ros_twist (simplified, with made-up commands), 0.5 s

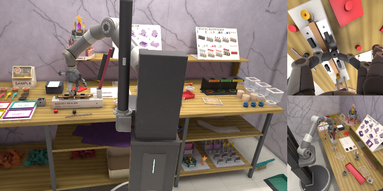R 477 502 93, 8 -2 -100, 97 -24 9, 16, tips 0 -22 158, 30 115 165, 0 17 161, -30 116 164. Base. Camera -1008 149 739, 91 -8 -40, -6 -100 7

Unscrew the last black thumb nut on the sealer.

twist: {linear: {x: -0.002, y: 0.005, z: -0.001}, angular: {x: 0.00, y: -0.01, z: 2.00}}
gripper: {position: 0.001}
thumb: {thumb_x: 0.000, thumb_y: 0.000, thumb_z: 0.000}
index: {index_x: 0.000, index_y: -0.025, index_z: 0.015}
middle: {middle_x: 0.000, middle_y: 0.000, middle_z: 0.000}
ring: {ring_x: 0.000, ring_y: -0.024, ring_z: 0.016}
cmd_vel: {linear: {x: 0.000, y: 0.000}, angular: {z: 0.000}}
